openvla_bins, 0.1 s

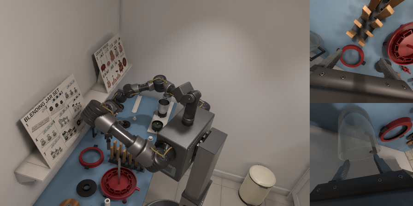R -401 100 1792, -72 70 2, 51 55 -65, 71. L -299 244 1564, -11 79 60, 19 61 -77, 110. Base. Camera 1364, 10 -79 -60

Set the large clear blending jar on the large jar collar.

128 130 130 128 128 128 165 128 128 128 128 128 128 255 128 128 128
